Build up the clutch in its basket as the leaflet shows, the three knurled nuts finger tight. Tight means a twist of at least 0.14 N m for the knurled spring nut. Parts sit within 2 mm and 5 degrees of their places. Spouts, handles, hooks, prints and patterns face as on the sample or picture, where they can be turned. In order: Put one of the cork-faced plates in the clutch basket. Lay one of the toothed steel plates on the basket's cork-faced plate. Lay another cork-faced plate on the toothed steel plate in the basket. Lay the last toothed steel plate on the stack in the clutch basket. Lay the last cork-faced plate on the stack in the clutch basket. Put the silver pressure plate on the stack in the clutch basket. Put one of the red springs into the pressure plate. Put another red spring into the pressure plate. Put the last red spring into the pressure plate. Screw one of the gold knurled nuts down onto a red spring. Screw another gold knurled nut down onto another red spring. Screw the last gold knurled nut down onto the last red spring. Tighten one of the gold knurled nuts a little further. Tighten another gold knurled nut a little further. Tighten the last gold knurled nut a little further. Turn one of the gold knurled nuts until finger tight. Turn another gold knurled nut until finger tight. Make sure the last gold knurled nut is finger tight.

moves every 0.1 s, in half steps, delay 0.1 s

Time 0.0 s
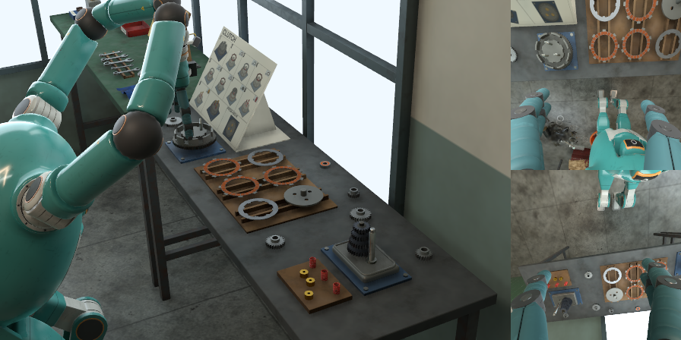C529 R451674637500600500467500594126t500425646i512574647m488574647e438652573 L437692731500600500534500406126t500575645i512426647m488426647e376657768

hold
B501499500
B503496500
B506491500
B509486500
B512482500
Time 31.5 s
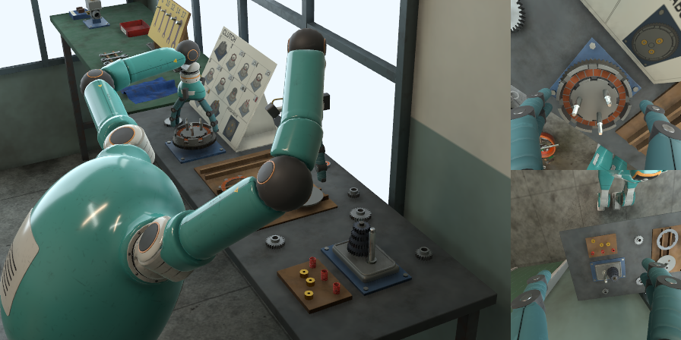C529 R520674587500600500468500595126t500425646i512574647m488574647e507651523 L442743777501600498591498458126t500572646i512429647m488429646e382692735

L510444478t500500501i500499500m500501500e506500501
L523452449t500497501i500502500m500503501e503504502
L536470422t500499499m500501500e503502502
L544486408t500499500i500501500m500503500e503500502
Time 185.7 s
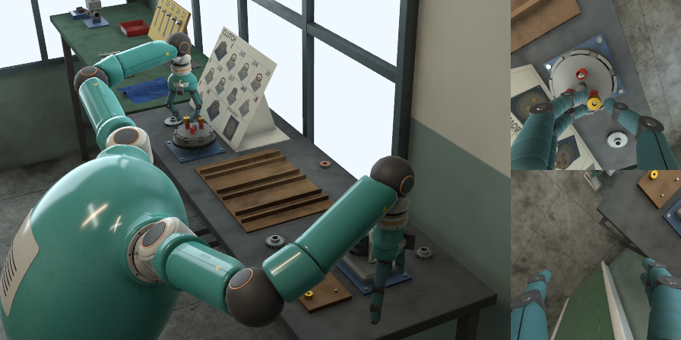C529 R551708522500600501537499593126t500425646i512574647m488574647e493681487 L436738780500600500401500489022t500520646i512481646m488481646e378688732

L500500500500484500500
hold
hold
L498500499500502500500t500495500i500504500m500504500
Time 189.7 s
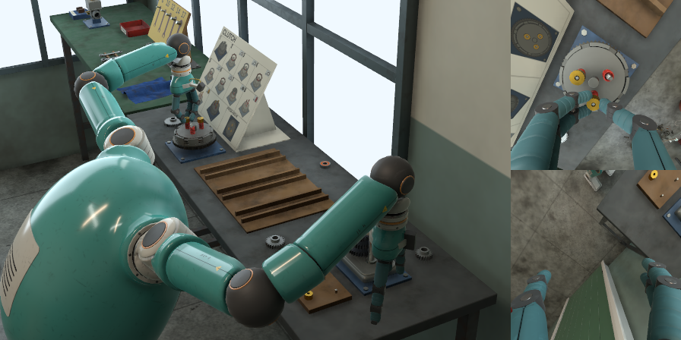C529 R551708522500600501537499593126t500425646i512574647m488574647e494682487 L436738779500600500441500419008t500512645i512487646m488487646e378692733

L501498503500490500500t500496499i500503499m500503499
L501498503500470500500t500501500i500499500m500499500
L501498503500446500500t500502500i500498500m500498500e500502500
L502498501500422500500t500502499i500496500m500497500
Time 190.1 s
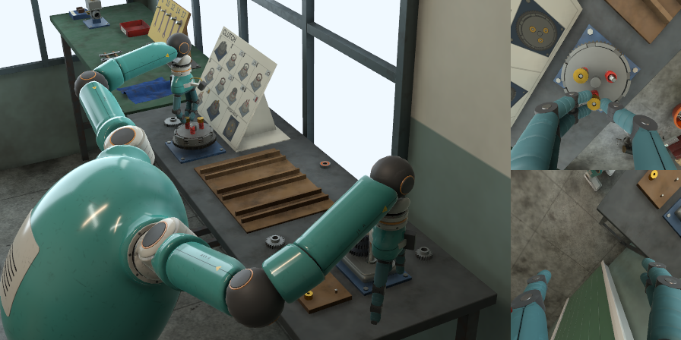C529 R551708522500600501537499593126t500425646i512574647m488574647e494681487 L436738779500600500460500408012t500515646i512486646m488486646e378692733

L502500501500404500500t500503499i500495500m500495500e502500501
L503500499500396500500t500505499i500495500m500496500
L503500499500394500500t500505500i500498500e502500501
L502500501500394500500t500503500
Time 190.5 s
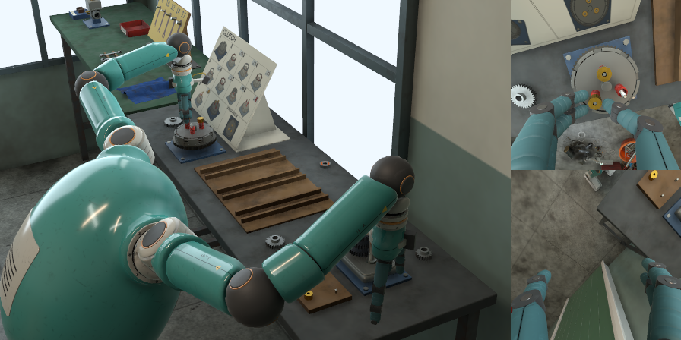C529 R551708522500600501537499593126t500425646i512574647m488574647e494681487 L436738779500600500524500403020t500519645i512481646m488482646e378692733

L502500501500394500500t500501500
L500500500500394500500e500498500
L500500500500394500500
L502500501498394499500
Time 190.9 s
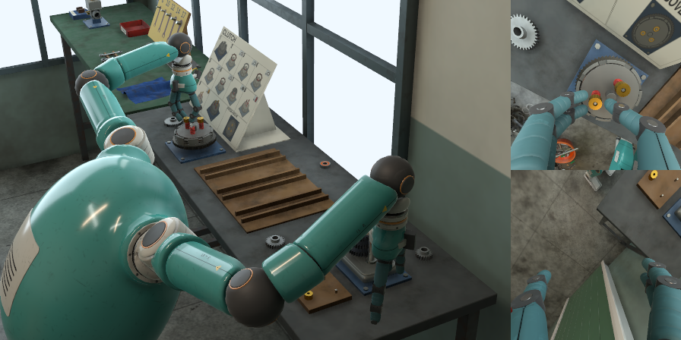C529 R551708522500600501537499593126t500425646i512574647m488574647e493681487 L436738779500600500591500459023t500521645i512481646m488481646e379691733

L502500501498394499500e502500501
L499500502500396500500
L499500502500396500500
L499500502500394500500e500500500
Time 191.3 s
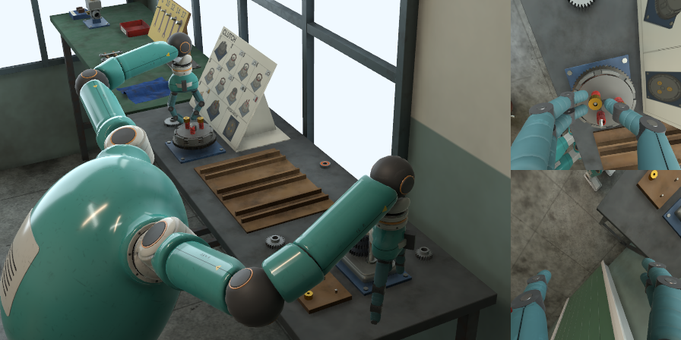C529 R551708522500600501537499593126t500425646i512574647m488574647e493681487 L436738780500600500593500536023t500521645i512481646m488481646e379690733

L499500502500394500500
L500500500500394500500
L500500500500394500500e500498500
L500500500500394500500
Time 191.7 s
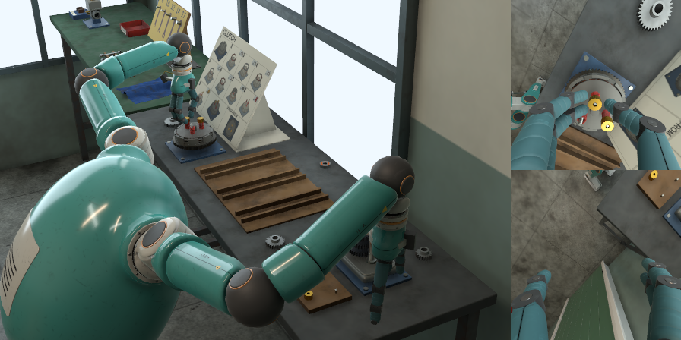C529 R551708522500600501537499593126t500425646i512574647m488574647e493681487 L436738780500600500539500592023t500521645i512481646m488481646e379690733

L497500501498394499500
L497500501498394499500e500500500
L498500499500396500500
L500500500500406500500
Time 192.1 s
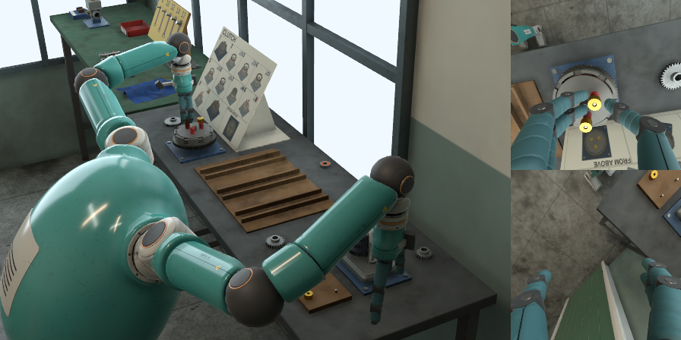C529 R551708522500600501537499593126t500425646i512574647m488574647e493681487 L436738780500600500461500592023t500521645i512481646m488481646e378689733

L500500500500422500500e500500500
L500500500500454500500
L500500500500484500500
hold
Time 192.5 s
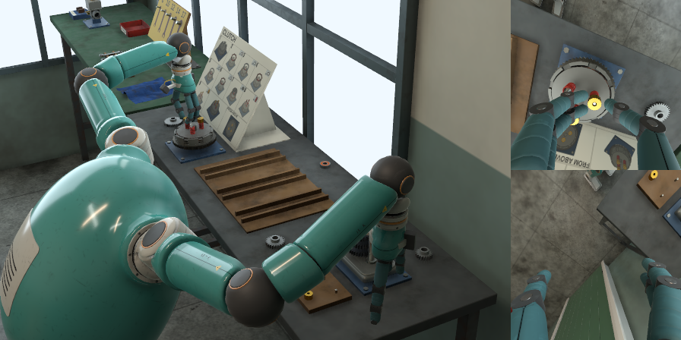C529 R551708522500600501537499593126t500425646i512574647m488574647e493681487 L436738780500600500430500572023t500521645i512481646m488481646e378689733

hold
L500502500t500496500i500504500m500504500
L500502500498504499500
L498502499498508499500t500496500i500504500m500504500
L499502502500512500500t500496500i500504500m500504500
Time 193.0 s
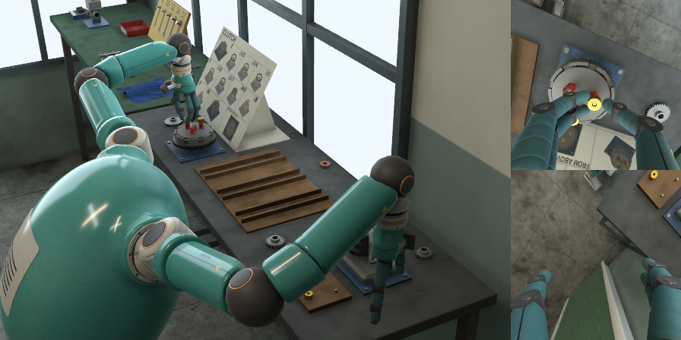C529 R551708522500600501537499593126t500425646i512574647m488574647e493681487 L436738780501600500432501574016t500517645i512484646m488485646e378689733

L499502502502528501500t500496500i500504500m500501500
L500502500500550500500t500496500i500501500m500499500
L502502501500576500500t500493497i500506498m500506498e502502501
L503500502500594500500t500485493i500512495m500514495
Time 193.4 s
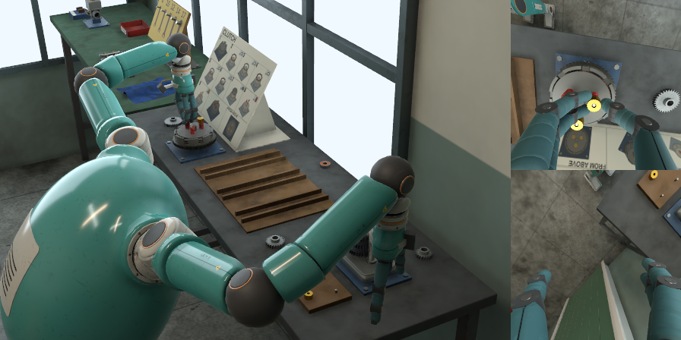C529 R551708522500600501537499593126t500425646i512574647m488574647e494681487 L436739780501600500463500593011t500514645i512487646m488485646e378689733

L503500499500602500500t500479488i500517492m500520491e504508505
L503500499500606500500t500480489m500518492
L503498499502606501500t500479489i500516493m500518492
L504498498502606501500
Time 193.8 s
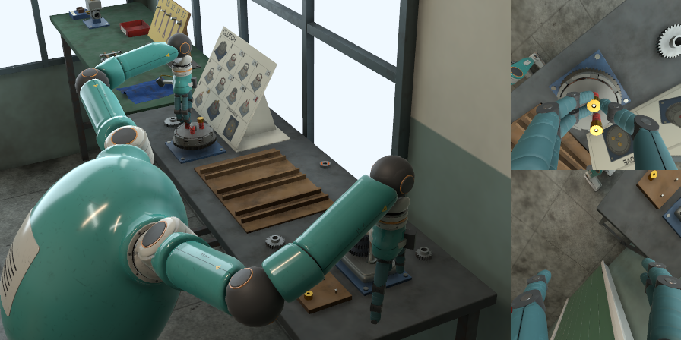C529 R551708522500600501537499593126t500425646i512574647m488574647e493681487 L436739780500600500540500592007t500512644i512489645m488488646e379690733

L502498497500606500500e500504500
L502498497500606500500
L502498497500606500500e501510503
L500498496500606500500
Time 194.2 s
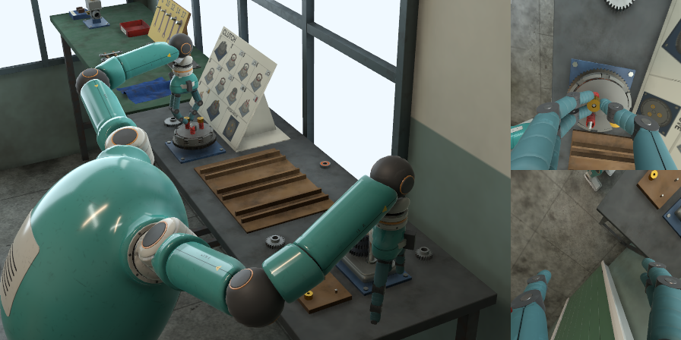C529 R551708522500600501537499593126t500425646i512574647m488574647e494682487 L437739780500600500589500545007t500513644i512489645m488488646e379690733

L500498496500604500500
L499498495500604500500
L498498496500606500500e497508501
L498498496500606500500
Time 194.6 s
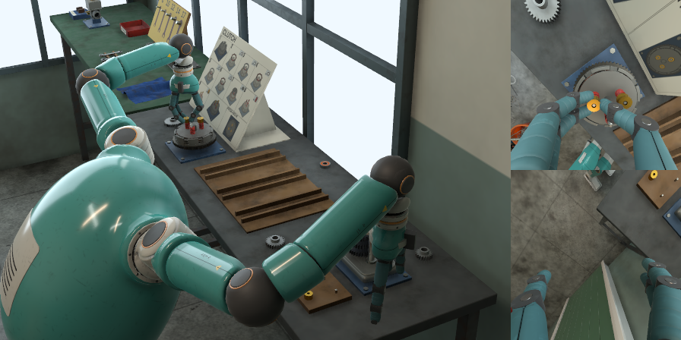C529 R551708522500600501537499593126t500425646i512574647m488574647e493681487 L437739780500600500595500468007t500513644i512489646m488488646e379691733

L498498496500606500500
L496498495500606500500e495502497
L495498497498604499500
L497498498498604499500e499510502
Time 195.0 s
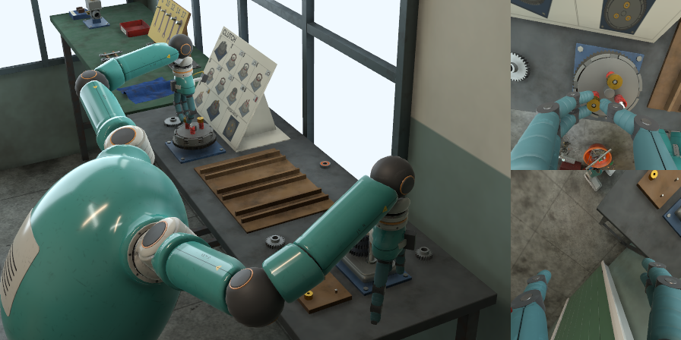C529 R551709522500600501537499593126t500425646i512574647m488574647e493681487 L437739779500600500543500410007t500512644i512489646m488488646e378692733

L496498500500594500500
L496498500500584500500
L496498500500574500500
L496498500500564500500
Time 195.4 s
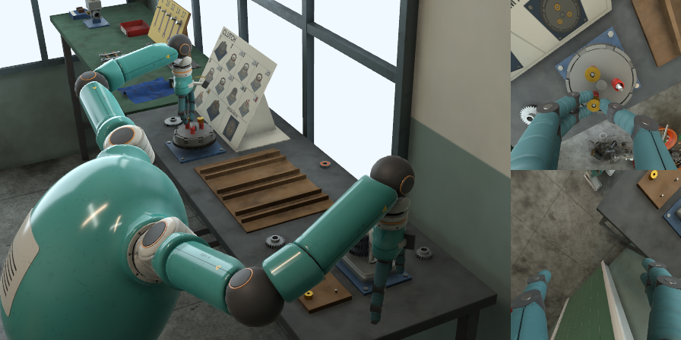C529 R552708522500600501537499593126t500425646i512574647m488574647e493681487 L436739779500600500471500404007t500512644i512489646m488488646e378692733

L496498500500554500500e497504498
L497498501500544500500
L497498501500526500500
L498500499500510500500
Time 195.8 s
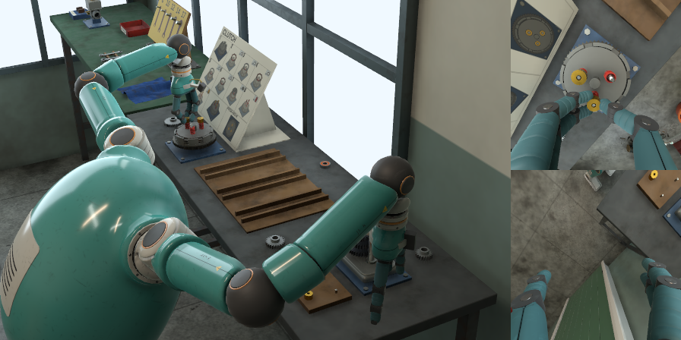C529 R551708522500600501537499593126t500425646i512574647m488574647e494682487 L436739779500600500443500418007t500512644i512488646m488489646e378693733

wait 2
Lt500489495i500509496m500508497
Lt500501500i500501500m500501500
Lt500502500i500499500m500499500
Lt500503500i500498500m500498500
L500500500t500503500i500497500m500496500
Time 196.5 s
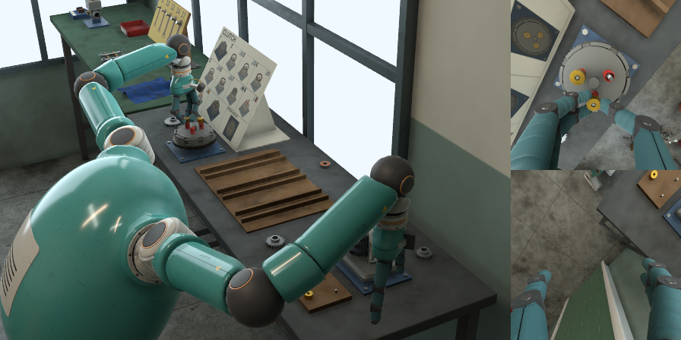C529 R551708522500600501537499593126t500425646i512574647m488574647e494682487 L436739779501600500442500419011t500514644i512486647m488487646e378693733

Lt500506500i500494500m500493500
Lt500506501i500493500m500492500
Li500495500
Li500498500
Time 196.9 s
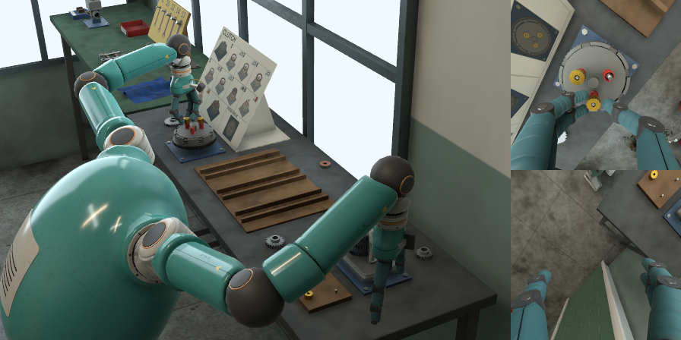C529 R551708522500600501537499593126t500425646i512574647m488574647e494682487 L436739779500600500442500419022t500520645i512480647m488481646e378693733

Lt500502500m500499500
Lt500501500
hold
L500498500
L500496500
L501488498
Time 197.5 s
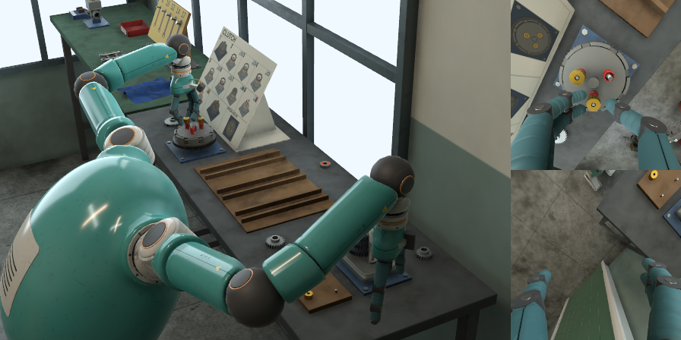C529 R551708522500600501537499593126t500425646i512574647m488574647e494682487 L436739779500600500442500419027t500522645i512478647m488478646e378693733

L504476493
L511468477
L523468453e502502501
L536476431e501508503
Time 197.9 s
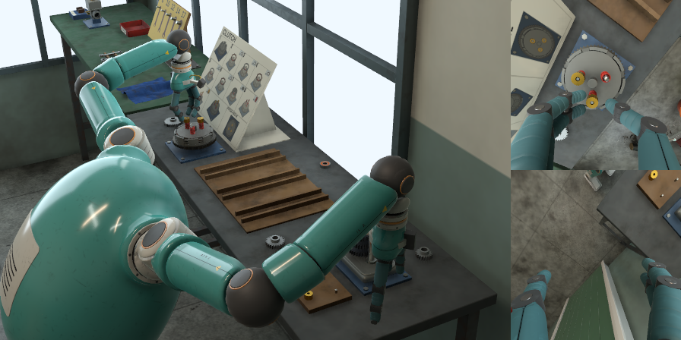C529 R551708522500600501537499593126t500425646i512574647m488574647e494682487 L437733775500600500442500419027t500522645i512478647m488478646e378692733

L547488416
L551498409500498500500
L551502405499494502500
L551500405498488499500
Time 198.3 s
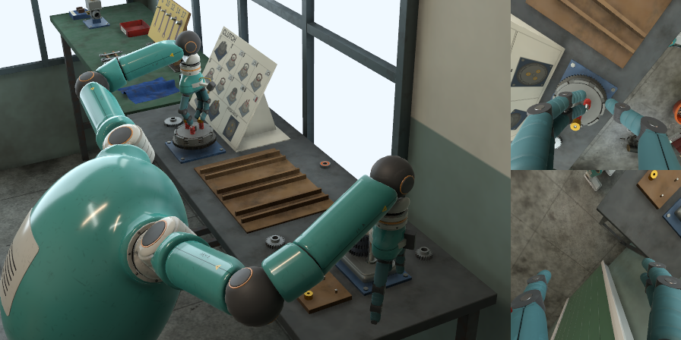C529 R551708522500600501537499593126t500425646i512574647m488574647e493681487 L448731757500600501443501418027t500522645i512478647m488478646e380692734

L550500406498480499500e531494511
L550500406498470499500e539492513
L553500406498460499500e545488514
L553500406498454499500
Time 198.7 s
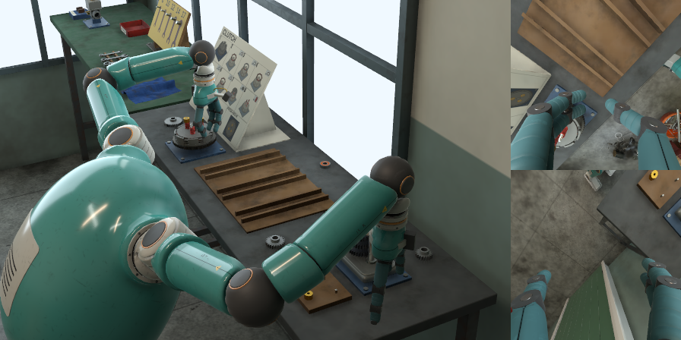C529 R551708522500600501537499593126t500425646i512574647m488574647e493681487 L457731738500600500455500411027t500522645i512478647m488478646e385690736

L550500406498452499500
L550500406498452499500
L551500405498452499500
L551500405498450499500
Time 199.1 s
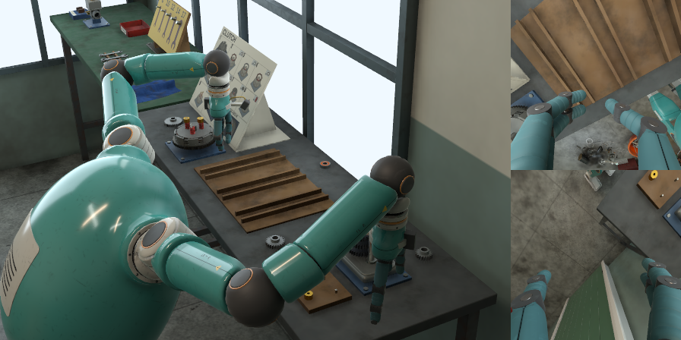C529 R551708522500600501537499593126t500425646i512574647m488574647e494681487 L469731718500600500488500401027t500522645i512478647m488478646e398685739

L553498406498450499500
L552500407498452499500e594468490
L548500405498452499500e594466481
L546498404498450499500e597468473
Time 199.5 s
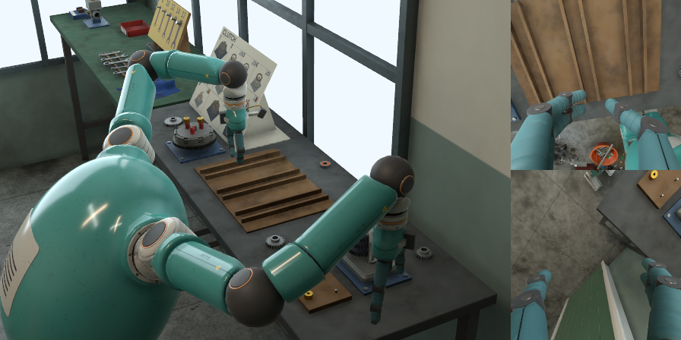C529 R551708522500600501537499593126t500425646i512574647m488574647e493681487 L481731694500600500529500404027t500522645i512478647m488478646e423677737

L543500402498450499500e597470464
L539500400498452499500e592466457
L536500398498452499500e590468448
L536498398498452499500e584468443
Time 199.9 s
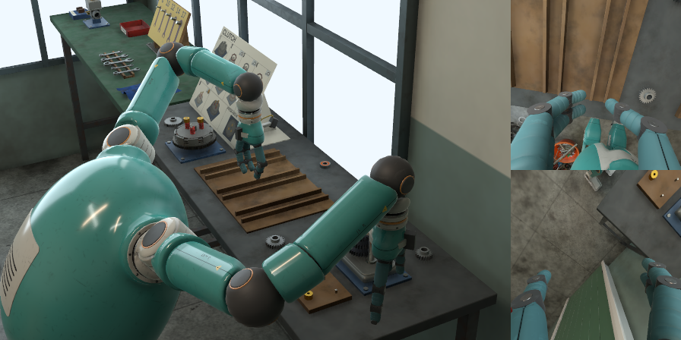C529 R551708522500600501537499593126t500425646i512574647m488574647e493681487 L491731672500600500561500421027t500522645i512478647m488478646e445670728

L533500399498452499500
L533500399500452500500
L534500397500452500500
L534498397498452499500e564474414
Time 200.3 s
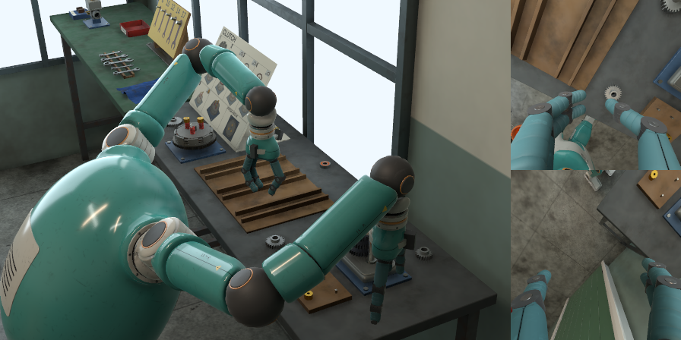C529 R551708522500600501537499593126t500425646i512574647m488574647e494681487 L497731653500600500583500444027t500522645i512478647m488478646e458665716

L533498399498452499500e554474411
L533500399498452499500e549480408
L534500397498452499500e545486403
L535500400498452499500e536488403
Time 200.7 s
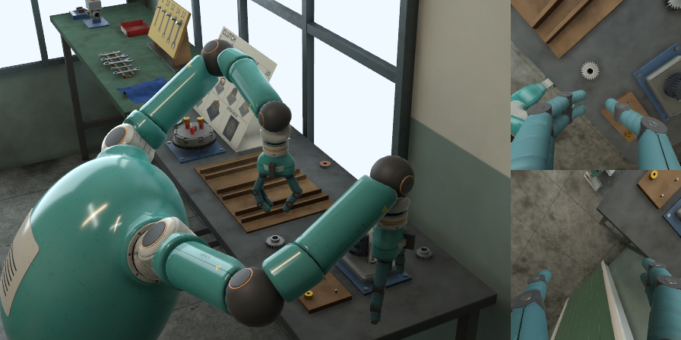C529 R551708522500600501537499593126t500425646i512574647m488574647e493681487 L506731627500600500598500482027t500522645i512478647m488478646e474659690

L535502400498452499500e539506405
L532510401498458499500e542524409
L531524403500466500500e535530407
L531540407500476500500e528532405
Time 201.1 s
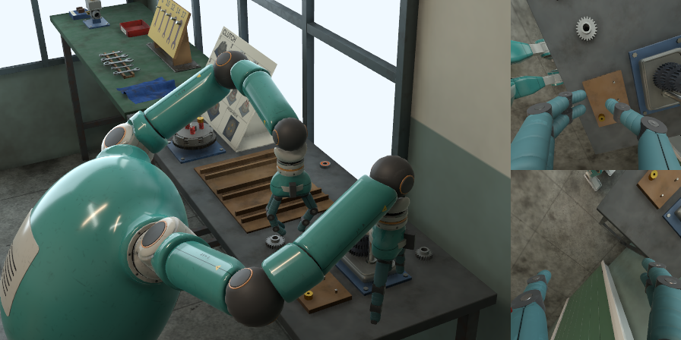C529 R551708522500600501537499593126t500425646i512574647m488574647e493681487 L513731608500600500599500512027t500522645i512478647m488478646e481661674

L530550413498486499500
L526556427498492499500
L521556445
L512548463
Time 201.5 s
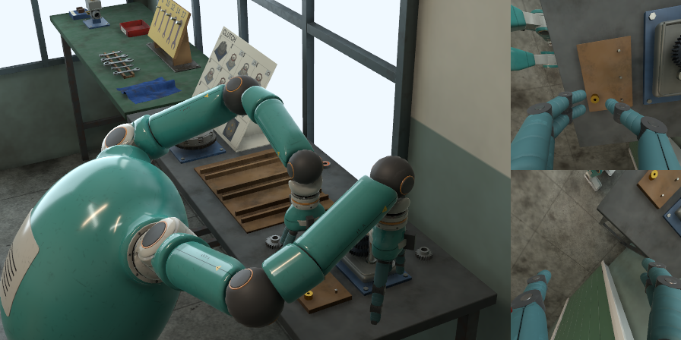C529 R551708522500600501537499593126t500425646i512574647m488574647e493681487 L519742589499600500597501525027t500522645i512478647m488478646e486670655

L506532482
L502518497
L500508500
L500502500
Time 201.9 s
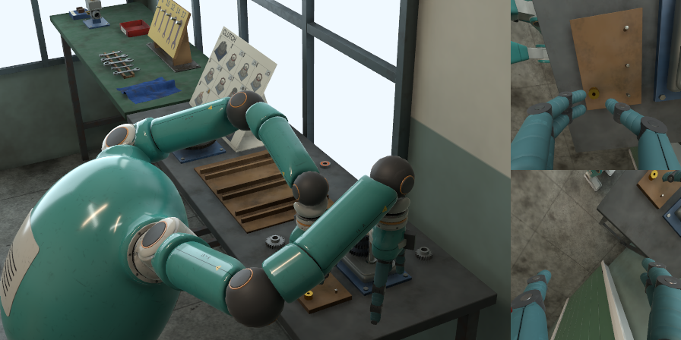C529 R551708522500600501537499593126t500425646i512574647m488574647e493681487 L521749584500600500597500525027t500522645i512478647m488478646e488675649

hold
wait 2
L499506502
L499514502
L499526502
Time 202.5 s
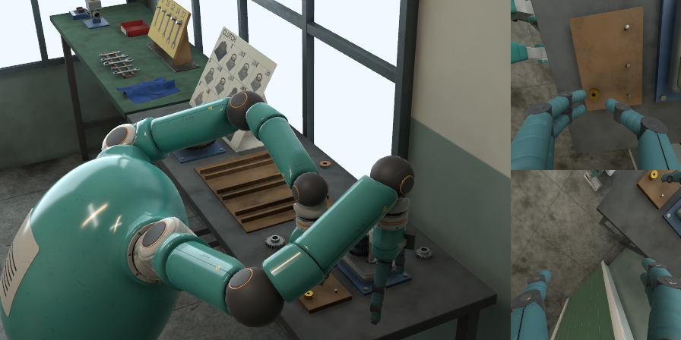C529 R551708522500600501537499593126t500425646i512574647m488574647e493681487 L521751584500600500597500525027t500522645i512478647m488478646e488676650

L499532502
L499528502
L500518500
L500508500
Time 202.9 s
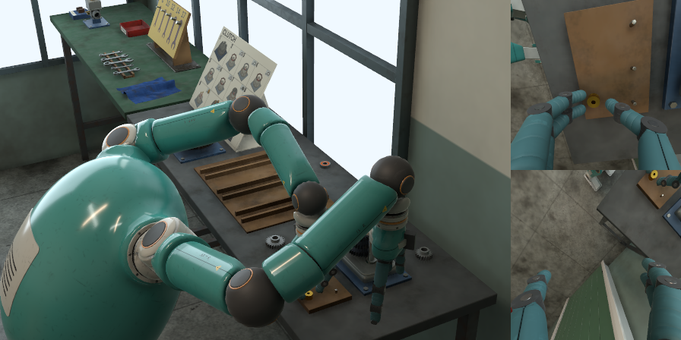C529 R551708522500600501537499593126t500425646i512574647m488574647e493681487 L521756585500600500597500525027t500522645i512478647m488478646e489678650

hold
hold
L500500500t500496500i500505500m500504500
hold
Lt500496500i500505500
